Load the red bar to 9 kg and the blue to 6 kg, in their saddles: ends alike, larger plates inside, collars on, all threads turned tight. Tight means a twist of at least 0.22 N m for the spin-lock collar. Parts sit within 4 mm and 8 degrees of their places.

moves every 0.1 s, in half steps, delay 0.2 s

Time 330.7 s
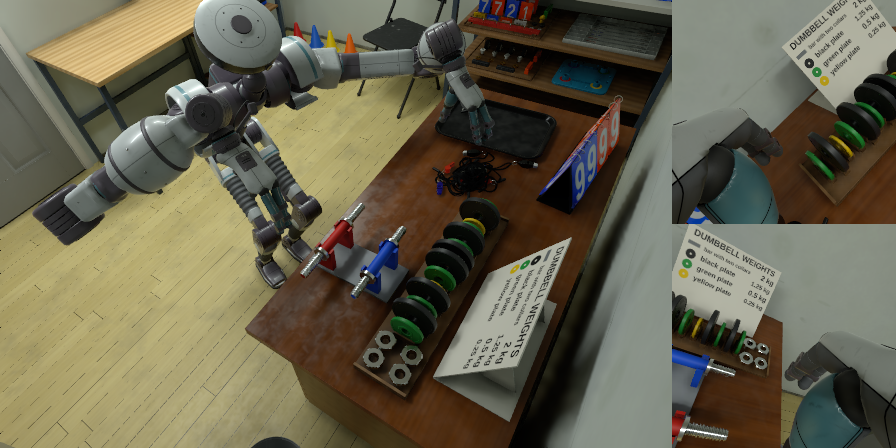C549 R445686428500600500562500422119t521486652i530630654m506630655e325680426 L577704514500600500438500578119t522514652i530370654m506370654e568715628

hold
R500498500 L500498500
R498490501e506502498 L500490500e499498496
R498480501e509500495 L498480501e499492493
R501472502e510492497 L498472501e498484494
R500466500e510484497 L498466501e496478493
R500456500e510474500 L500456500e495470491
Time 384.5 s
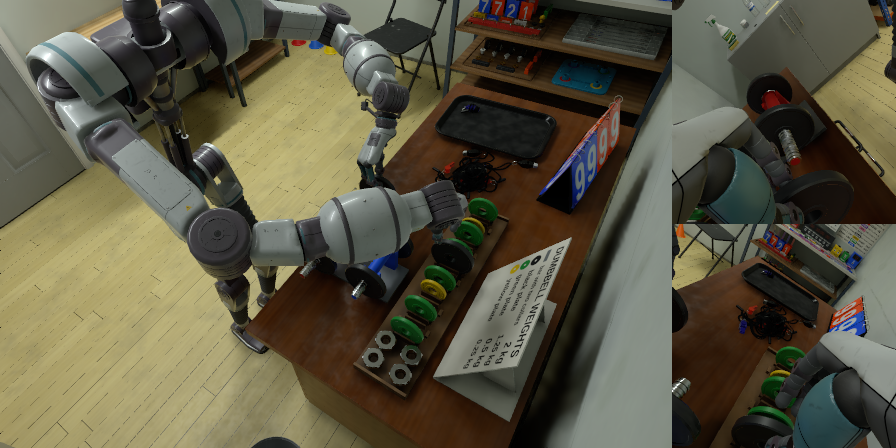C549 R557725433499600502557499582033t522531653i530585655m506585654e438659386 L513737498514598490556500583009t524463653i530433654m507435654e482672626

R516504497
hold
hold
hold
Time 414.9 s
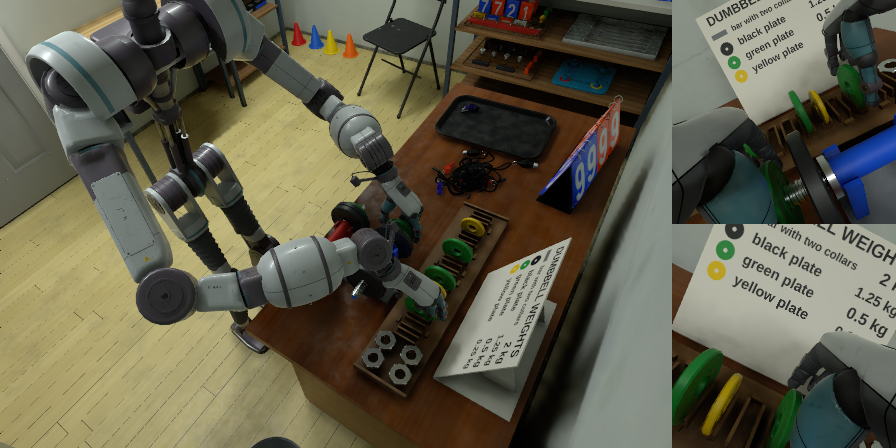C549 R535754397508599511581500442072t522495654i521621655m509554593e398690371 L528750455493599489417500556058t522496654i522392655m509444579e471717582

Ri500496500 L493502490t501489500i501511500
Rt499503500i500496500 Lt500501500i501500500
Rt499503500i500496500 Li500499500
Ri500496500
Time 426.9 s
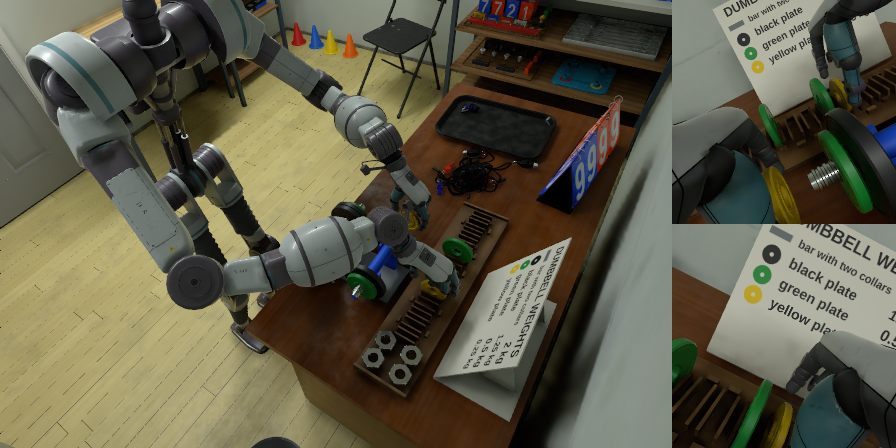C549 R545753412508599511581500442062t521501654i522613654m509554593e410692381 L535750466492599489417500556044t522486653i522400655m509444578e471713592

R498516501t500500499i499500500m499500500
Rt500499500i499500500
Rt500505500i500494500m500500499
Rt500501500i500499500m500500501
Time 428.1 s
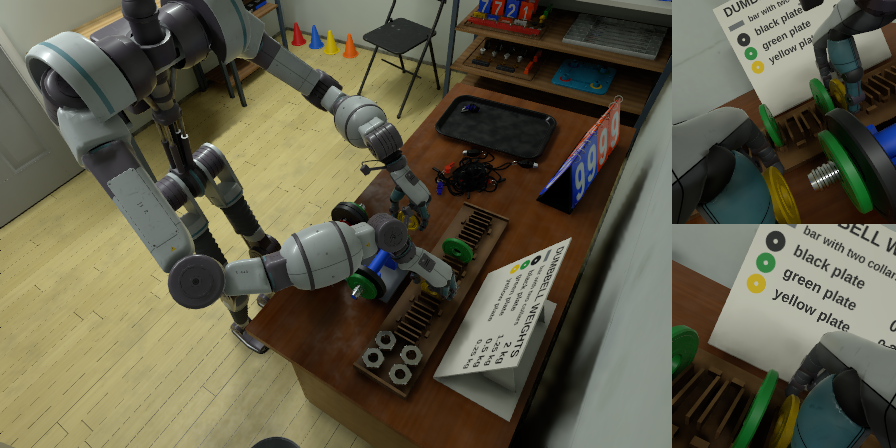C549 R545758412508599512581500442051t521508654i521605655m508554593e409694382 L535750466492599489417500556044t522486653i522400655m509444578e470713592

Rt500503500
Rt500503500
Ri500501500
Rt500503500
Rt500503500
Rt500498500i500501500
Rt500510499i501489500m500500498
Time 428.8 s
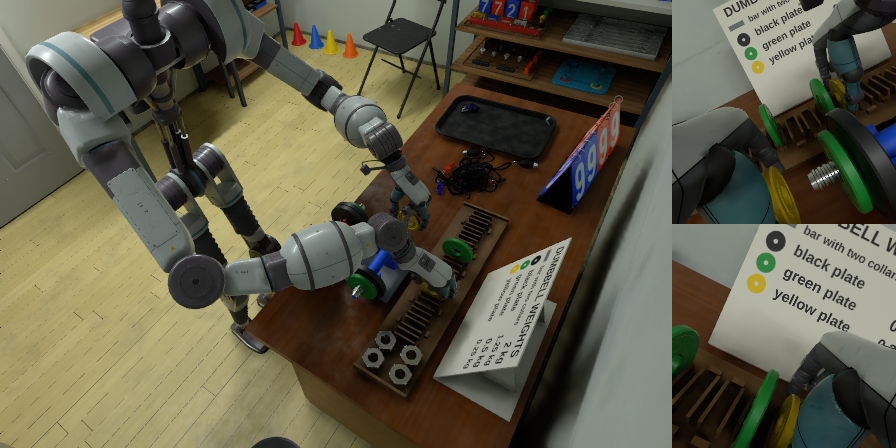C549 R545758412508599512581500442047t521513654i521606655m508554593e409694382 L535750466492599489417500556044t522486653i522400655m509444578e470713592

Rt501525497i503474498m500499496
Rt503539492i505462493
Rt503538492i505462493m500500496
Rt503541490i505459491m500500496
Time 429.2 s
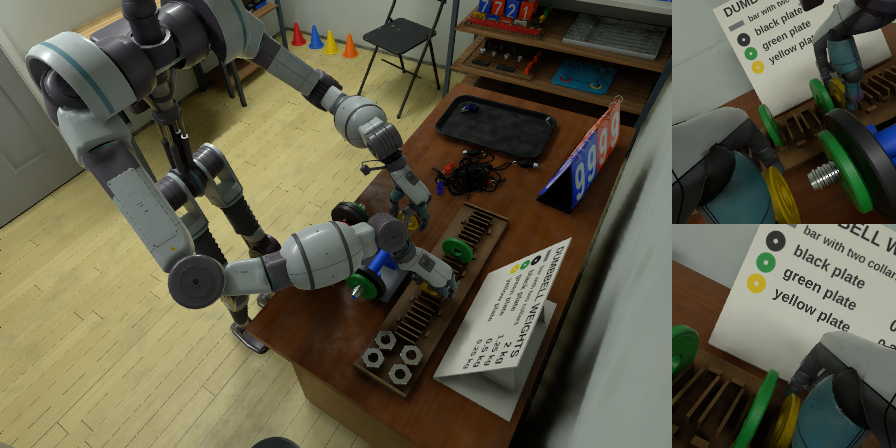C549 R545758412508599512581500442042t521515653i521603655m508554590e409694382 L535750466492599489417500556044t522486653i522400655m509444578e470713592

Rm500500496
Rm500500496
Rm500500496
hold
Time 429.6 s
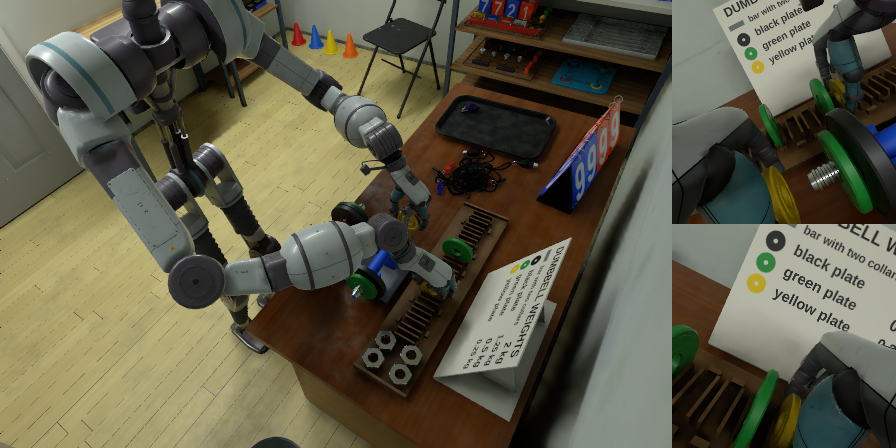C549 R545758412508599512581500442041t521516653i521602655m508554585e409694382 L535750466492599489417500556044t522486653i522400655m509444578e470713592

Rt504541491m500500496 L497498499
L493498490
L488500481502498499500
Rm500502499 L485500474
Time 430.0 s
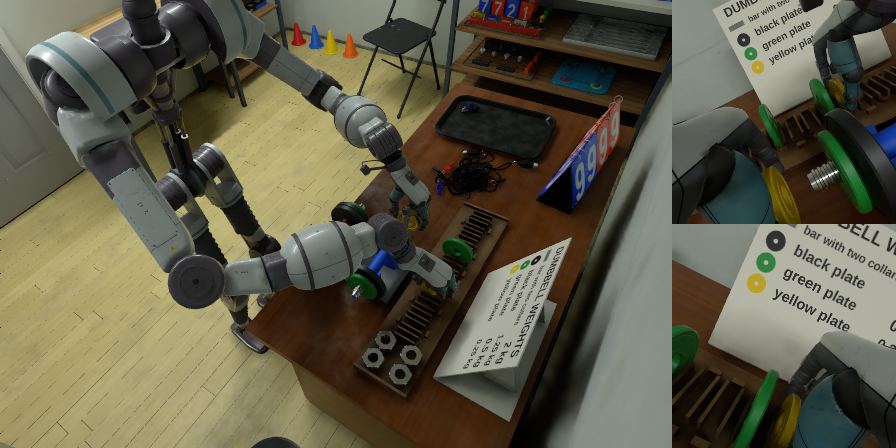C549 R545758412508599512581500442042t521516653i521602655m508554581e409694382 L535750466492599489417500556044t522486653i522400655m509444578e470713592

L481498471502500499500
L483496475
L486498480
L488500484
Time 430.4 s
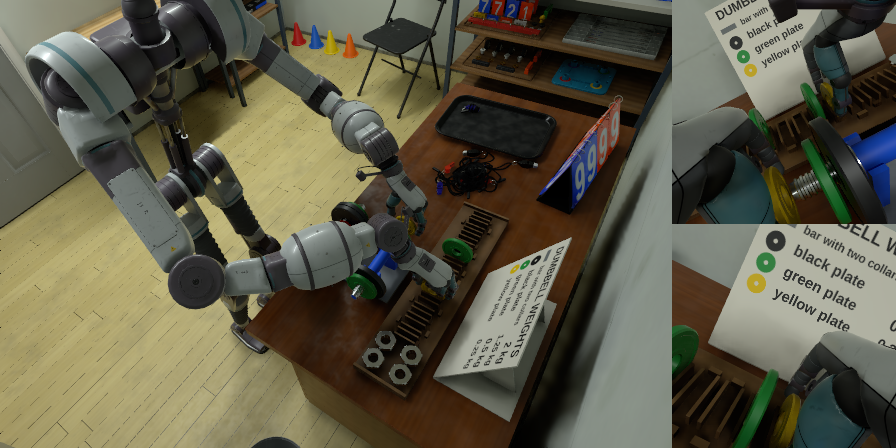C549 R545758412508599512581500442042t521516653i521602655m508556579e409694382 L531750460493599490417500556044t522486653i522400655m509444578e470716586

R500498500 L487498482
R500486500 L484498477
R500472500 L481498471
R499450498 L484498477
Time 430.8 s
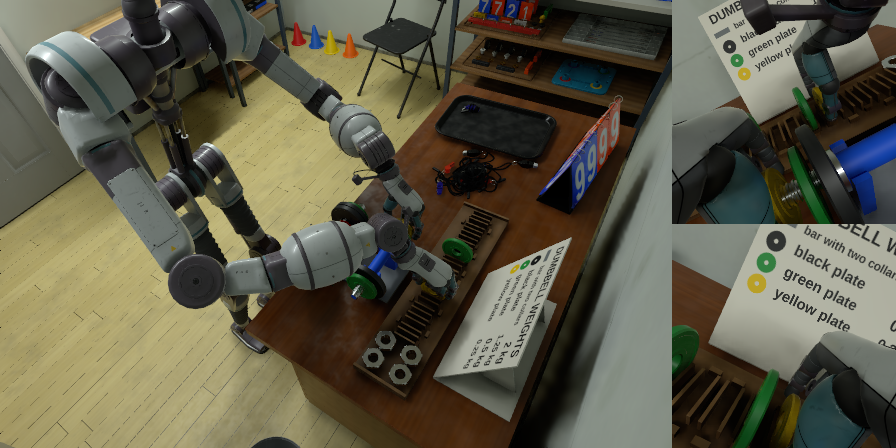C549 R545758412508599512581500442043t521516653i521602655m508556579e409694382 L529750457493599490417500556044t522486653i522400655m509444578e470717584

R495438494e500476478 L489502483t502468495i503531495
R480424477e486468462 L493500490t501489499i501511499
R461424457e465468448 Lt501500500i501500500
R440438436e441474440 Lt500501500i501499500
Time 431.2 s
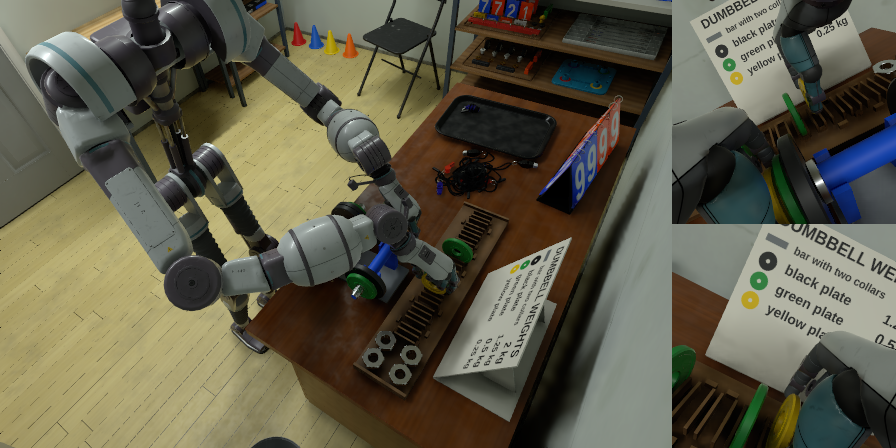C549 R545747411509599511581500442043t521516653i521602655m508556579e409691380 L526750453493599490417500556044t522487653i521400654m509444578e469719580

R423454429e426478436
R413466427e412480439 Lt501500500i500499500
R406476432501498502500e405480444 Lt501501500i500497500
R401484440e401482449 Lt502505500i501493500m500501504
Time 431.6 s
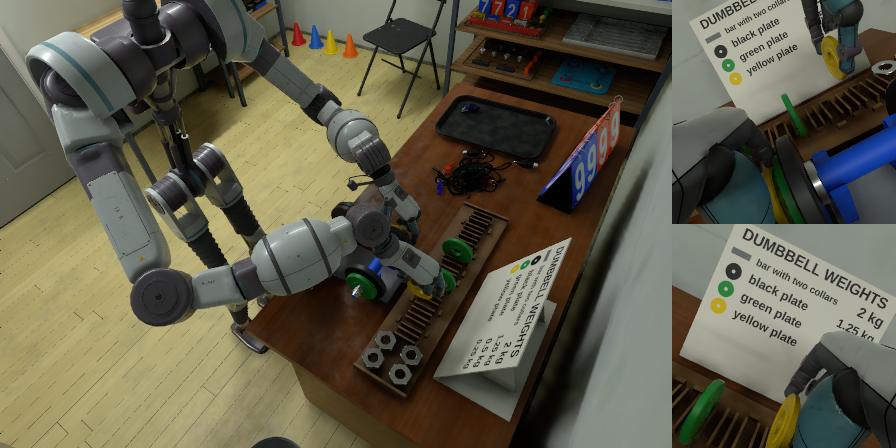C549 R532735399509599511581499442043t521516653i521602655m508556579e398686368 L526750453493599490417500556048t521489653i522398654m509444578e469720579

R396494447e395482454 Lt502508500i501489500m500502508
R390504458e391486460 L499490503t502509500i500488500m500501510
R390508472500498500500e393484468 L502472504t500502500i499498500m500501509
R393528495e399494481 L504456504t499500500i499500500m500500506
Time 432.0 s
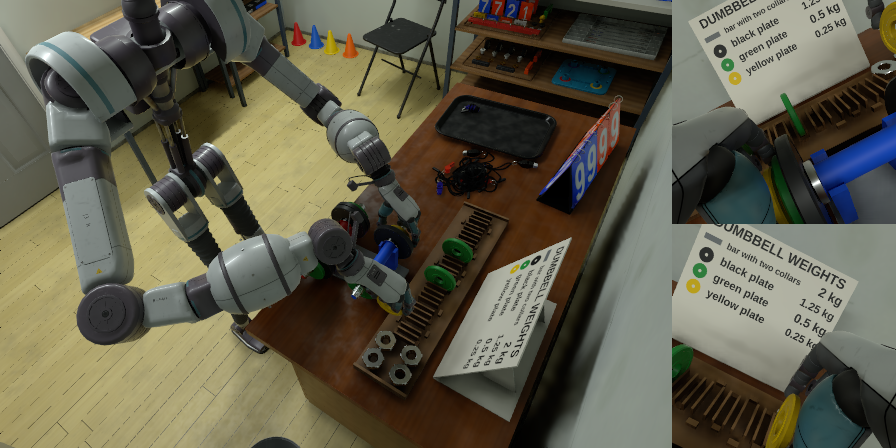C549 R511733387508599511582500442043t521516653i521602655m508556579e377682357 L526750453493599490417500556058t522495653i522389655m509446584e469720579

R403542517e414504493 L511444504t499502500i500498500m500500504
R428556540e445518505 L535438498t500506500i500492500
R455560553 L564444489t500508500i500492500
R481548547 L590466478500502500500i500496500
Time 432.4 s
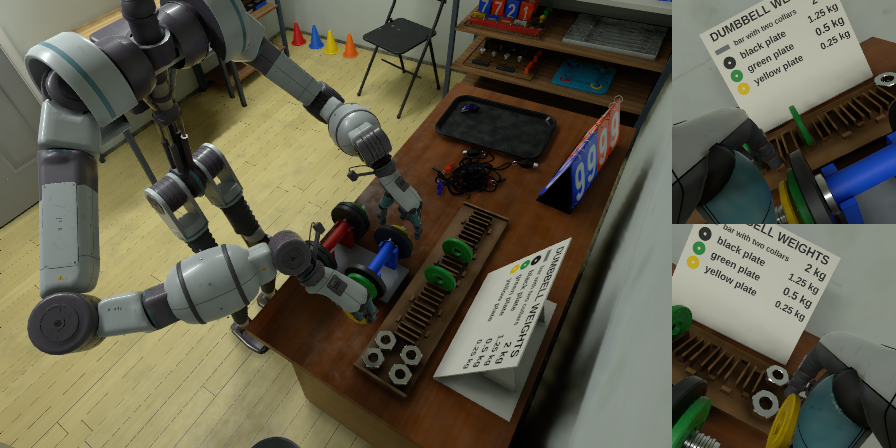C549 R490739387509599511582499443043t521516653i521602655m508556579e356681353 L527740453493599490417500556063t521499653i521385655m509446592e472718579

R495530531 L601488470
R500514513501498502500 L604506467498502501500
R500504504 L601514466498502501500
L594516469
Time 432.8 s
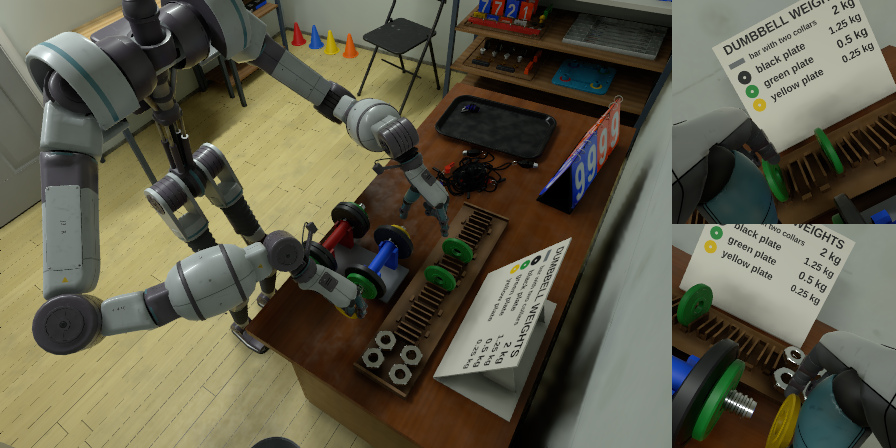C549 R486748395508599511582500443043t521516653i521602655m508556579e353686356 L546734449493599490418500557073t521506653i521379655m509446593e482713571

L582516473497502499500
L559514480
L539508488
L515504495
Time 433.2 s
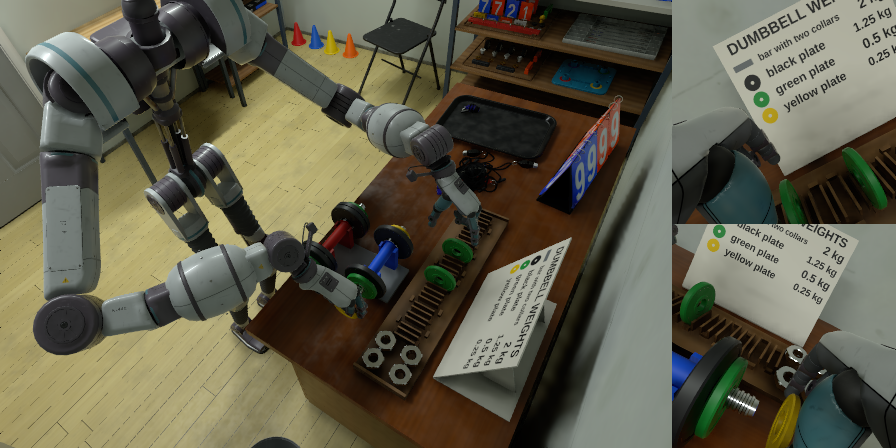C549 R486748395508599512583500444043t521516653i521602655m508556579e353687356 L565737442491599489419499558073t521506653i521379655m509446593e489710560

hold
hold
hold
R506496508498500501500 L502512499
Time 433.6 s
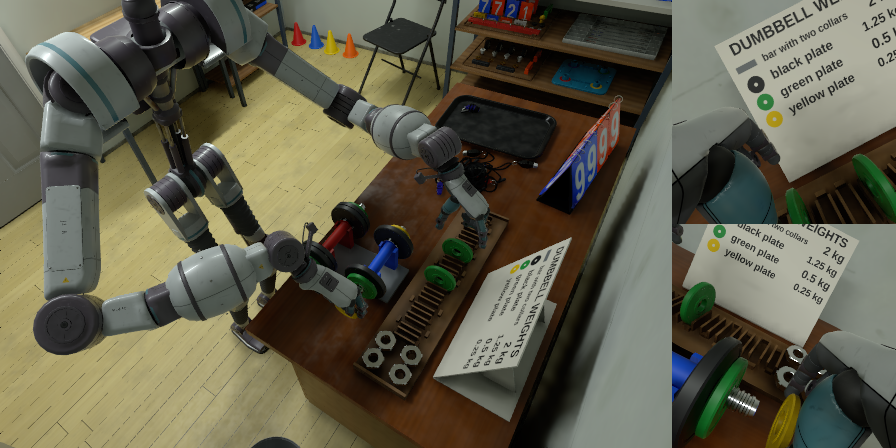C549 R486748395508599512583500444043t521516653i521602655m508556579e353687356 L568738441492599489419500558073t521506653i521379655m509446593e491709557

R513494518496500502500 L502524499e497500504
R520494526 L500542500
R520496528496500502500 L502552504
R516500528 L498556501
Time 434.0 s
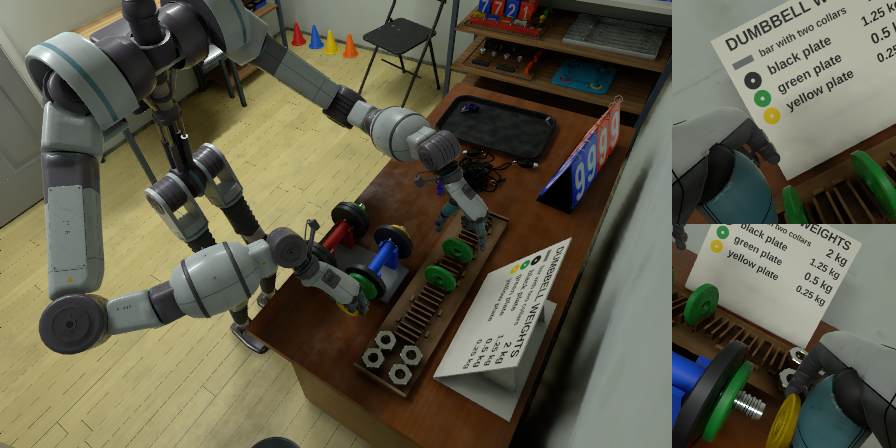C549 R488748398507599510583500444043t521516653i521602655m508556579e357688357 L568742441492599489419500558073t521506653i521379655m509446593e490709558

R512498521 L500546500
R512496516 L500536500
R513498518 L498536501
R514500524e523506506 L500532500
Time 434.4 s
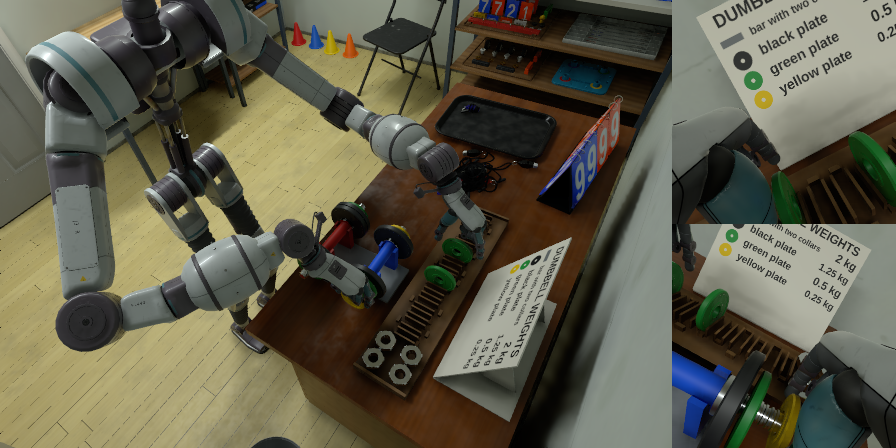C549 R491747402507599509583500444043t521516653i521602655m508556579e361690359 L568751441492599489419500558073t521506653i521379655m509446593e488711558

R519500529 L502522499t500497500i500502500
R518498522 L501512502t500494500i500505500
R512500516t503532494i504469495m500500499 L500504500
R507500510t501511499i501489499m500500499 Lt500495500i500504500
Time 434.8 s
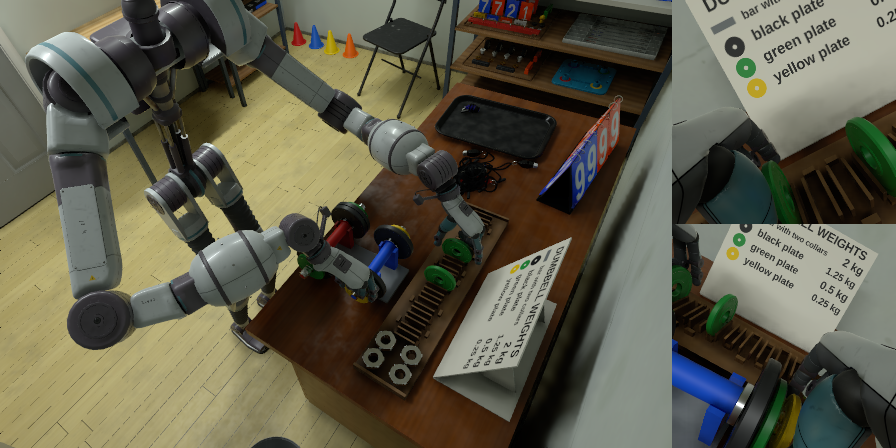C549 R494748407506599509583500444043t521516653i521602655m508556579e365692361 L568757441492599489419500558070t521504653i521380655m509446593e486713557

Rt501500500i500501500m500500501 Lt500495500i500505500
Rt500499500m500500501 Lt500494500
R500500500 Lt499500500i500504500
Rt501500500i500501500 Lt500501500i500505500
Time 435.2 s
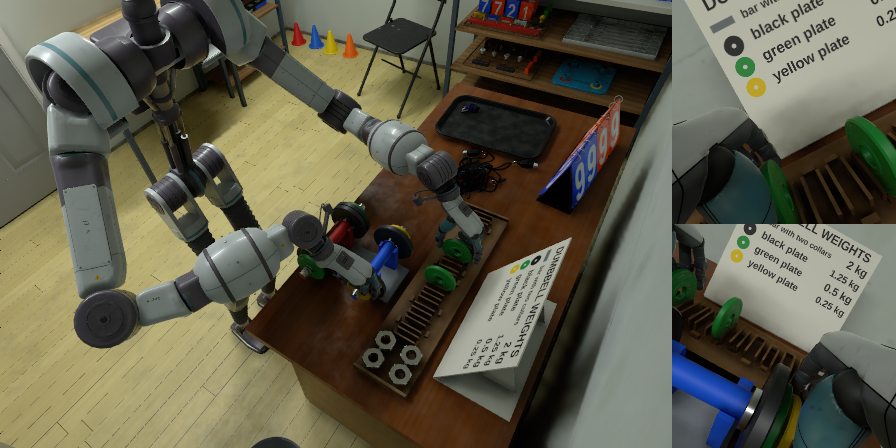C549 R495748409507599509583500444045t520514653i521604655m508556579e367693362 L568758441492599489419500558061t522498653i522387655m509446593e486713557

Rt501498500i500503500 L500500500t500491501i500507501
Rt502493500i501507500m500499504 Lt501474500i501522500m500500497
Rt502489500i501510500m500499508 Lt502459496i503536497m500501496
Rt502488500m500498509 Lt502456494i504540495
